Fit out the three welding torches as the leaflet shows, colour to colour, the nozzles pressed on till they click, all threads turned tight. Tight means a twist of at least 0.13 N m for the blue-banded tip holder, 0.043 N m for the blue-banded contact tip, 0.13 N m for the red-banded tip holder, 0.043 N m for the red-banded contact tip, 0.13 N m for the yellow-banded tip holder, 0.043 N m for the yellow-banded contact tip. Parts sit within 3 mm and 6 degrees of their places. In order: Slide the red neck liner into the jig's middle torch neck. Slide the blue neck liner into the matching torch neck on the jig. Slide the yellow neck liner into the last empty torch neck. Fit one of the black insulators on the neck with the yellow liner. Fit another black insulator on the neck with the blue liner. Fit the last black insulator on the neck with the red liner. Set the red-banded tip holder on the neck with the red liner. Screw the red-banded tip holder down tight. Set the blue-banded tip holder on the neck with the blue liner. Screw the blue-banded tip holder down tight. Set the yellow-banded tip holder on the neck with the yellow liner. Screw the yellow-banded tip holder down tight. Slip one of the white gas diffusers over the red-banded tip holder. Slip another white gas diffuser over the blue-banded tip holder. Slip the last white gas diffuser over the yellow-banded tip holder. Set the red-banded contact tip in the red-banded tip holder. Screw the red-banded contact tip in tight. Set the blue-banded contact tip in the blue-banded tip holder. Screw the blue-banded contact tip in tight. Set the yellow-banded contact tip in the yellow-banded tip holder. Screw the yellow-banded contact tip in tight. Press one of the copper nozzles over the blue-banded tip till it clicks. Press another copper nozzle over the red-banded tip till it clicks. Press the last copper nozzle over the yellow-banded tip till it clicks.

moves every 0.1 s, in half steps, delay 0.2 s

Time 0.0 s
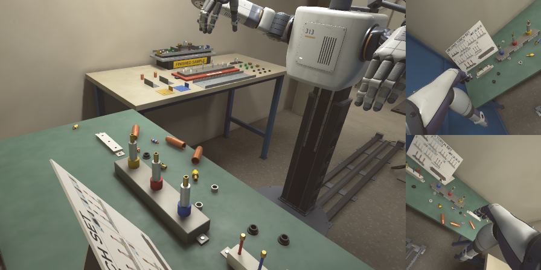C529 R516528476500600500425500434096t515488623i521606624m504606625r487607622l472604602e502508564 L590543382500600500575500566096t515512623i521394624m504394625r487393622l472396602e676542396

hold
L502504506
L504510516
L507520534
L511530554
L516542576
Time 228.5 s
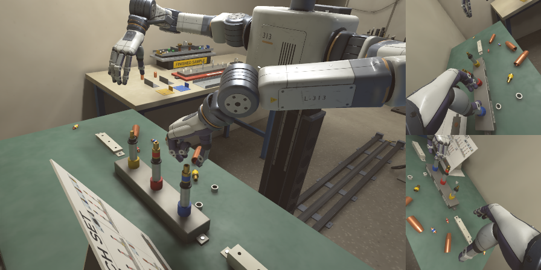C529 R448568467500600500468500405096t515488623i521606624m504606625r487607622l472604602e467536570 L499588383504600507589499454029t515475624i524431625m507431625r490460566l479460559e595522350

L512564578514460496500e476528500
L512564578514460498500e484574494
L509562572512462500500e488598494
L507556560510466502500e490592500
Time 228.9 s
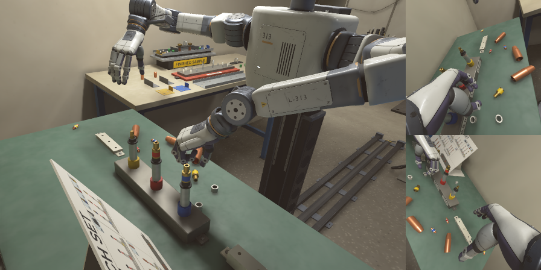C529 R447568468500600500468500405096t515488623i521606624m504606625r487607622l472604602e467536570 L501602400504598517598499482029t515475624i524431625m507431625r490460566l479460559e590521351

L503548544508476502500e492578504
L500532524504486502500e496550504
L500518510502494500500
hold
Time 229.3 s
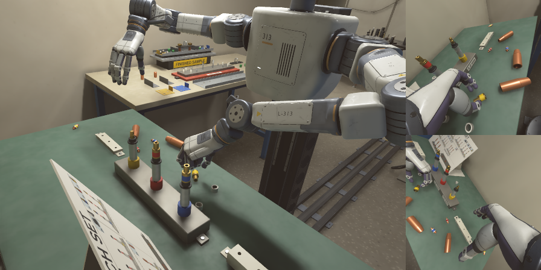C529 R448568467500600500468500405096t515488623i521606624m504606625r487607622l472604602e467537570 L503613413499597525600500504029t515475624i524431625m507431625r490460566l479460559e588539351

hold
hold
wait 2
L500506498
L500512498
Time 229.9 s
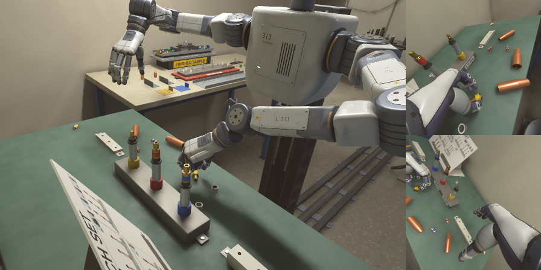C529 R448568467500600500468500405096t515488623i521606624m504606625r487607622l472604602e467536570 L503616414499597526600500507029t515475624i524431625m507431625r490460566l479460559e588542351

L500520498500498502500
L500524500
L500524500
L498516500
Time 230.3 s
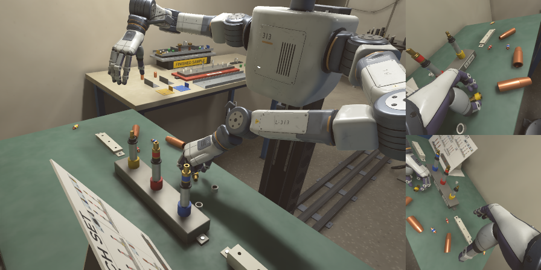C529 R448568467500600500468500405096t515488623i521606624m504606625r487607622l472604602e467536570 L503618414498597526600500507029t515475624i524431625m507431625r490460566l479460559e588544352

hold
hold
hold
Lt500496500i500504500m500504500
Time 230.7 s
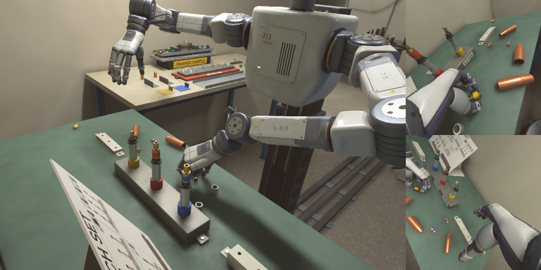C529 R447568467500600500468500405096t515488623i521606624m504606625r487607622l472604602e467536570 L503621414498597526600500508029t515475624i524431625m507431625r490460566l479460559e588547352

hold
Lt500496500i500504500m500504500
Lt500496500i500504500m500504500
Li500504500m500504500
Lt500497500i500504500m500504500
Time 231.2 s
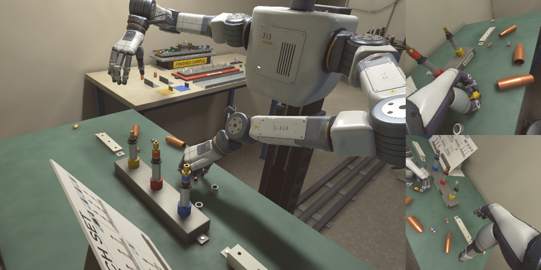C529 R448568467500600500468500405096t515488623i521606624m504606625r487607622l472604602e467536570 L503621414498597526600500508021t515471624i524436625m507435625r490460566l479460559e588547352

Lt500497500i500504500m500504500
Lt500501500i500505500m500499500
Lt500496499i499501499m499501499
Lt501489497i499503498m499504498r500500498l500500498
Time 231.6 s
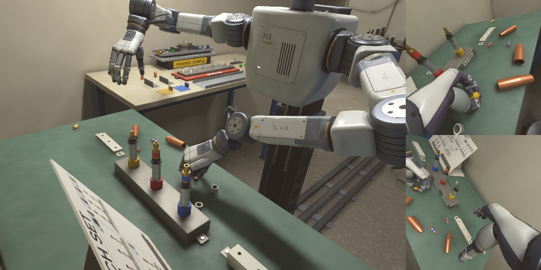C529 R448568467500600500468500405096t515488623i521606624m504606625r487607622l472604602e467536570 L503621414498597526600501508016t515470624i524440626m507439625r490460566l479460559e588547352

Lt502482494i499505497m499508497r500500497
Li499507498l500500497
Li499508498r500500497
Lt501486496m500508497r500500497l501499498
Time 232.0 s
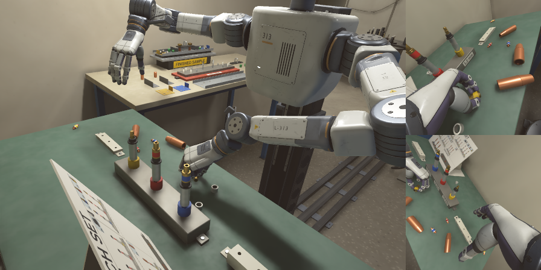C529 R448568467500600500468500405096t515488623i521606624m504606625r487607622l472604602e467536570 L503621414498597526600500508013t515467624i524440625m506439625r490460564l479460558e588547352

Ll501499498
Lr500500497l500499498
hold
L500498500498500500500t501485495r500500497l500500498
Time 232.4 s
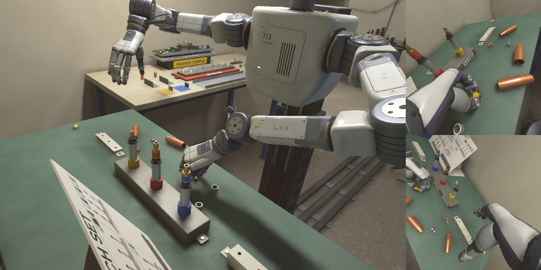C529 R448568467500600500468500405096t515488623i521606624m504606625r487607622l472604602e467536570 L503621414498597526600500508013t515468624i524440625m506439625r491460561l479460555e588547352

L500492500
L494482500494502498500r499499498l500499498
L484468502486506498500
L470456505472510499500
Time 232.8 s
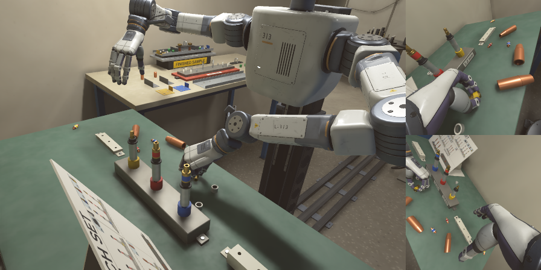C529 R448568467500600500468500405096t515488623i521606624m504606625r487607622l472604602e467536570 L503620414498597525600500508013t515468624i524440625m506439625r491460558l479459553e588547352

L458448507460514499500r500499499l500500499e424440522
Re500500500 L448444507452518499500e411428532
L444444507446520501500e407426544
L444444507442520503500r500498499e411432552
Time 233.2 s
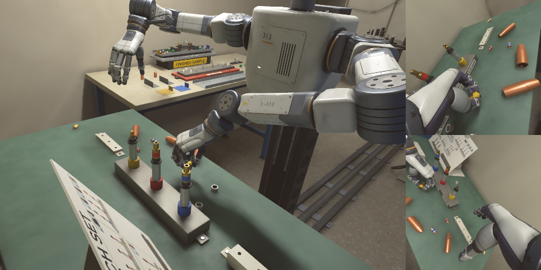C529 R448568467500600500468500405096t515488623i521606624m504606625r487607622l472604602e467536570 L496611414500600504600500500013t515467624i524440625m506439625r490459557l478458551e578538354

L444446507442520507500e419436556
L444446507444520509500
L444448505444520509500
L446450505444520511500
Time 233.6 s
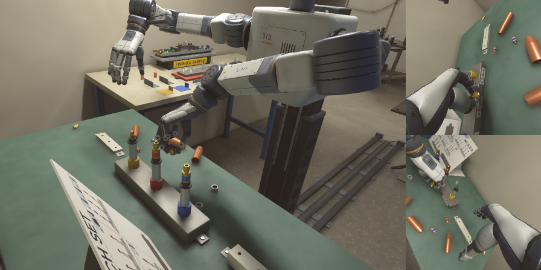C529 R447568467500600500468500405096t515488623i521606624m504606625r487607622l472604602e467537570 L484600414494594465599501485013t515467624i524440625m506439625r490457556l478458551e561524364

L444448505444520513500
L446448505446522517500e461476549
L446450505446522519500e467496539
L450460503448520521500e472522525
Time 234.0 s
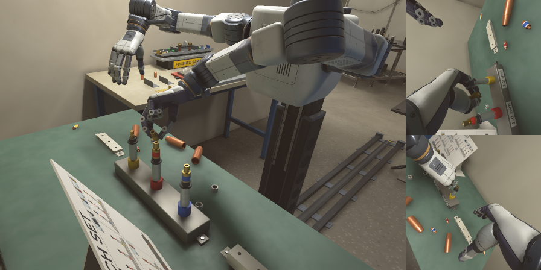C529 R447568467500600500468500405096t515488623i521606624m504606625r487607622l472604602e467536570 L473589414480573434596500471013t515467624i524440625m506439625r490457556l478458551e549515376

L456474501448520521500e476540516
L466494499454518519500e484556504
L478512500464514517500e490560498
L488522500476510512500e492554500
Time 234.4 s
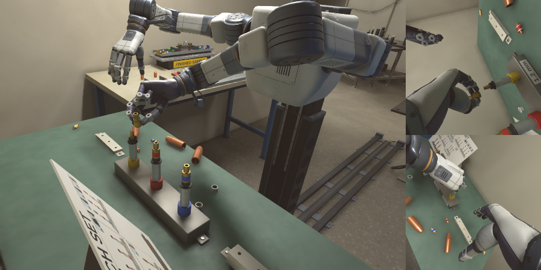C529 R448568467500600500468500405096t515488623i521606624m504606625r487607622l472604602e467536570 L462580413461541417591500458013t515467624i524440625m506439625r490457556l478458551e543517382

L496522500486506508500e498544496
L500514500e502528494
L502508498498502502500
hold
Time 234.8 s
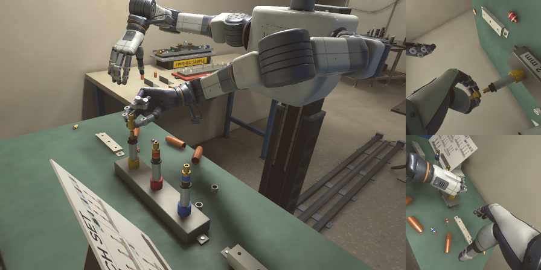C529 R447568467500600500468500405096t515488623i521606624m504606625r487607622l472604602e467536570 L460583413454525415588500452013t515467624i524440625m506439625r490457556l478458551e541528382

L500502500500500500500
hold
hold
Le502508498
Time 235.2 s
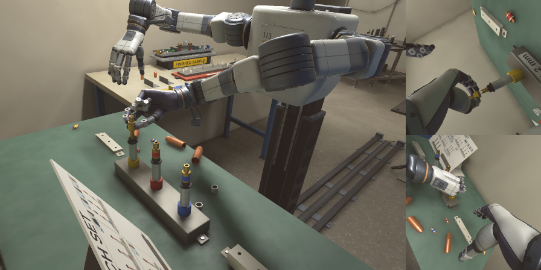C529 R448568467500600500468500405096t515488623i521606624m504606625r487607622l472604602e467536570 L460584413453524415588500452013t515467624i524440625m506439625r490457556l478458551e542530381

Le506516492
L498504502
L498504502e502520496
L500510502e502520498
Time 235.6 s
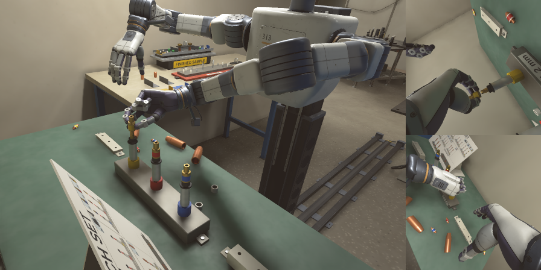C529 R447568467500600500468500405096t515488623i521606624m504606625r487607622l472604602e467537570 L460584413453525415588500452013t515467624i524440625m506439625r490457556l478458551e542532381

L500512500
L500514500
L500516500
L500516500
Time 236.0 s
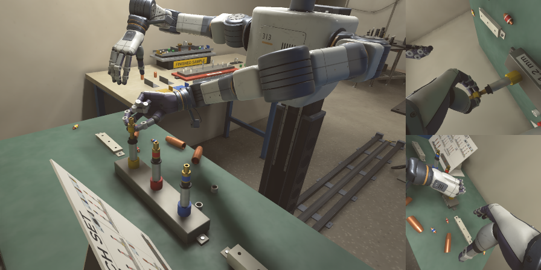C529 R448568467500600500468500405096t515488623i521606624m504606625r487607622l472604602e467537570 L459586413454525415588500452013t515467624i524440625m506439625r490457556l478458551e542535380

L500514500e502524500
L500510500e506530496
L500508500e508528494
R500500500 L500504500
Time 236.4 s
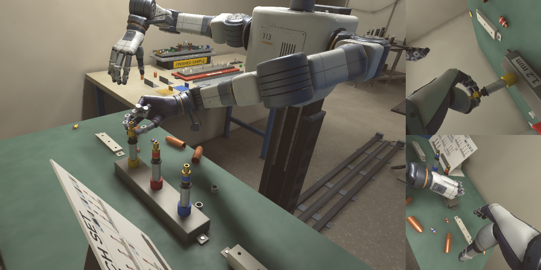C529 R447568467500600500468500405096t515488623i521606624m504606625r487607622l472604602e467537570 L459589414454525415588500452013t515468624i524440625m506439625r490457556l478458551e542538380

hold
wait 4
Ri501500500r500492501l500498501
Ri502500500m501500500r500462496l502480507
Rm502500500r502437471l505448498
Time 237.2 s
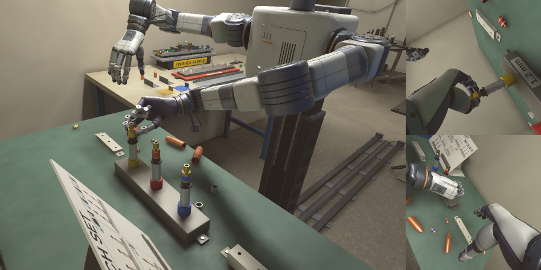C529 R448568467500600500468500405096t515488623i521606624m504606625r487607622l472604602e467536570 L459589414453524415588500452013t515468624i524441625m506439625r490457556l478458551e543541379

Ri502500500m502500500r502446450l507438471
Rr502472451l505457452
Rr501495472l502486460
Rl501500484
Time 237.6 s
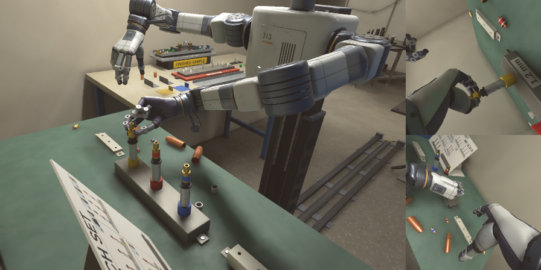C529 R448568467500600500468500405096t515488623i523606624m506606625r489545595l476553601e467536570 L459589414453524415588500452013t515468624i524441625m506439625r490457556l478458551e543541379

Rr500500497l501500498
Rt500511501i500485501m500488500r500500498l500500498 Lt501493498i499504499m500504498
Rt500512501 Lt500499500i500501500m500501500
Rt500513501i500487500m500488500 Lt500502500i500498500m500498500
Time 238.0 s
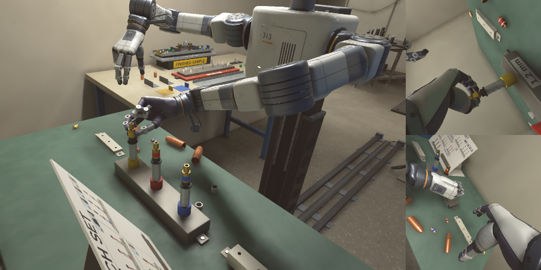C529 R448568467500600500468500405096t515488623i524605624m506606625r490540568l479538562e467536570 L459589414453524415588500452013t515468624i524441625m506439625r490457556l478458551e543541379

Rt500512500i500490500m500488500 Lt500504500i500496500m500496500
Rt500513500i500488500m500488500 Lt500506500i500491500m500493500r500501502l500501501
Rt500512500i500488500m500488500 Lt501506500m500494500r500504503l501503503
Rt500511500i500489500m500488500 Lt501503500i500495500r500501505l501502505
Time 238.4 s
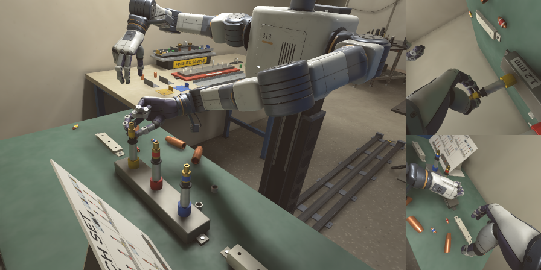C529 R448568467500600500468500405072t515503624i524588625m506592625r490540566l478539560e467536570 L459590414453524415588500452017t514470624i524439625m506437625r490457556l478458551e543542379

Rt500510500i500489500m500488500 Lr500501504
Rt500509500i500495500m500489500 Lr500500507
Rt500508500i500495500m500495500 Lr500501505l500500502
Rt500503500i500498500m500497500 Lr500500504
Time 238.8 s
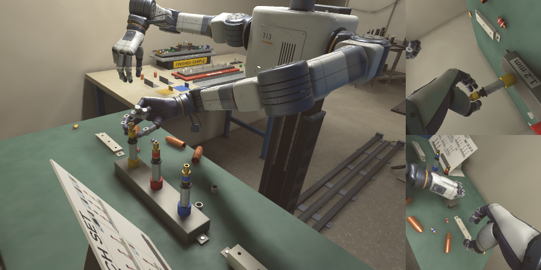C529 R448568467500600500468500405043t515517624i524573626m506576625r490540566l478539560e467536570 L459590414453525415588500452029t515475624i524431625m506431625r490459560l479461555e543542379

Rt500500499i500499500 Ll500500502
Rt500504499i500497499m500496499l501500499
Rt500499500i500499500m500499500 Ll500500502
Rt500505499i500497499m500498499
Rt501510498i499496499m500496498r500500497l500500498
